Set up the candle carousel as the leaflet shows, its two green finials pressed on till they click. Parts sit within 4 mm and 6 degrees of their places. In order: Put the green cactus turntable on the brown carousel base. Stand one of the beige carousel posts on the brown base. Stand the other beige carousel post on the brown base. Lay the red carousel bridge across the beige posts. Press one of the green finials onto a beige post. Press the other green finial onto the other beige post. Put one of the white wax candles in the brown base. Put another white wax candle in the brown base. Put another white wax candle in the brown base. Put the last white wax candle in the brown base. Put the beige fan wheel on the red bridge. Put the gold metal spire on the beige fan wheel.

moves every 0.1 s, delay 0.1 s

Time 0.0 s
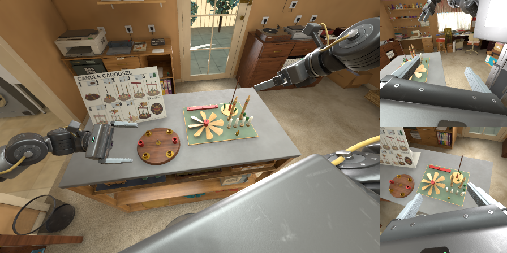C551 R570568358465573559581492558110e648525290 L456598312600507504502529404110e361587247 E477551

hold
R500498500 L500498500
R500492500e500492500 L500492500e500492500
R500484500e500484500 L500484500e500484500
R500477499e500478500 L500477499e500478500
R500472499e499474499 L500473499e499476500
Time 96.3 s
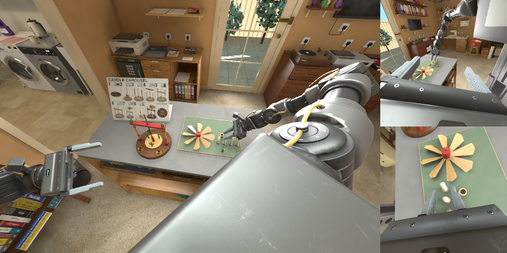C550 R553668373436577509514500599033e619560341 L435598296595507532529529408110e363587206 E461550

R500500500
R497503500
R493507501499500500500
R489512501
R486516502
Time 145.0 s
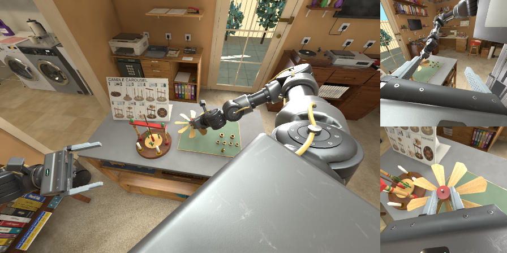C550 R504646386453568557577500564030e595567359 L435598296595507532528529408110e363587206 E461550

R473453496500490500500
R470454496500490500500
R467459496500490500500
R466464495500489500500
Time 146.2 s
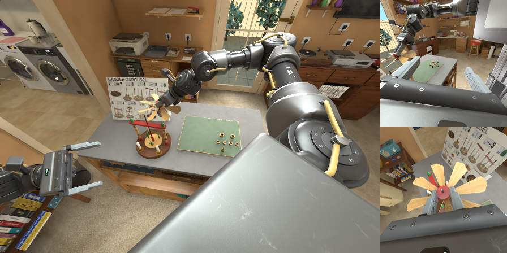C550 R461609379432568528538500592030e569548370 L435597296595507532528529409110e363587206 E461550

R460495491500487501500e469497504
R469498492500490500500
R482506496501494500500
R493514498
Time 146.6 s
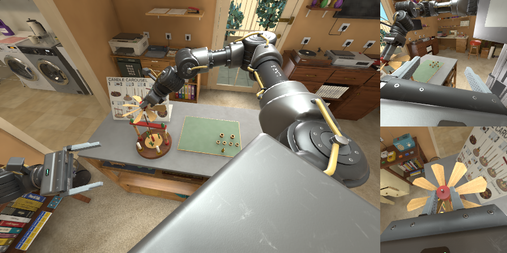C550 R443608374428568514519500598030e554549372 L435598296595507532529529409110e363587206 E461550

R499514500500499501500
R500510500
R500505500
R500503499
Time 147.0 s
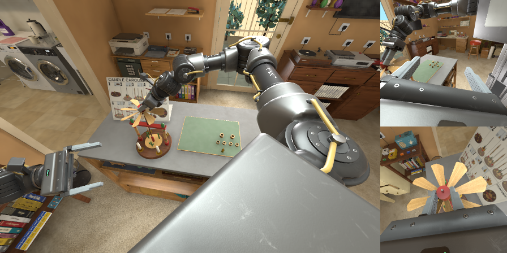C550 R442613374428568513518500598030e553551372 L435598296595507532529529408110e363587206 E461550

hold
hold
hold
hold
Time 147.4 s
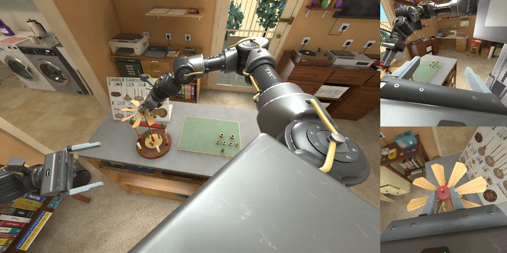C550 R442614374428568513518500598030e553552372 L435598296595507532529529408110e363587206 E461550

R501500500
R502502499
R502505499
R501506499
R501506500
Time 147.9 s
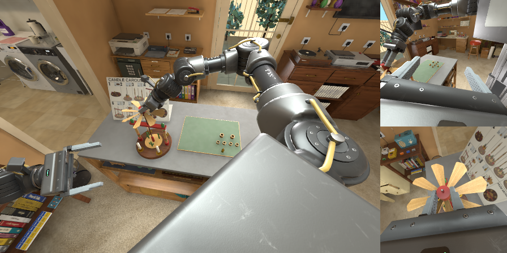C550 R443615374428568513518500598030e554553372 L435598296595507532529529409110e363587206 E461550

R500506500
R500506500
R500506500
R500506500
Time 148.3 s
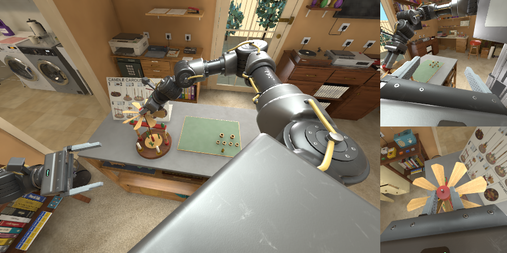C550 R443617374428568513518500598030e554554372 L435598296595507532529529408110e363587206 E461550

R500506499
R500505499
R501505500
R501505500
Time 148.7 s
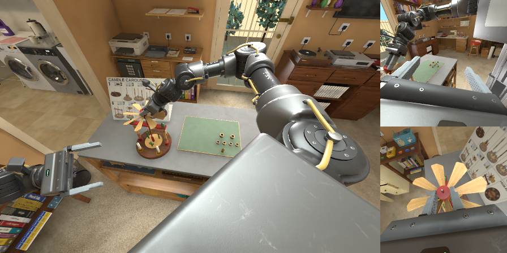C550 R443620374428568513518500598030e553556372 L435598296595507532529529408110e363587206 E461550

hold
hold
R500500500
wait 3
R500500500500500500522
hold
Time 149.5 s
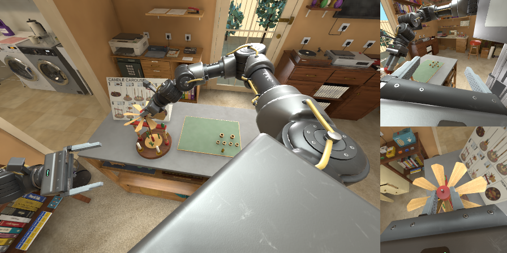C550 R443621374427568513518500598030e554557372 L435598296595507532529529409110e363587206 E461550

hold
hold
R502498499
R506495499
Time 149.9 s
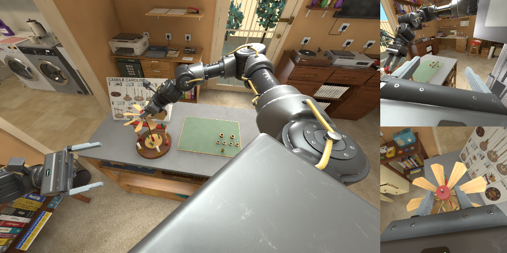C550 R443621374427568513518500598052e553557372 L435598296595507532529529408110e363587206 E461550

R511490498
R516485497
R522482496500501500481
R528483496500503500500
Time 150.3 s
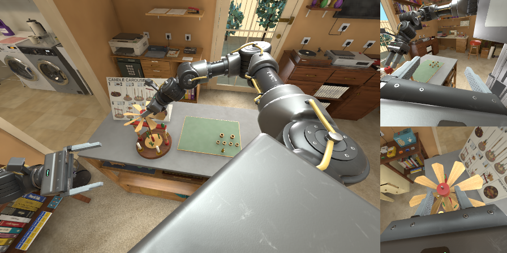C550 R447617373427568513518500598052e558555372 L435598296595507532529529408110e363587206 E461550

R535492495499507500500
R542503496499511499500e533496494
R547512496499514498500
R551516496500516498500
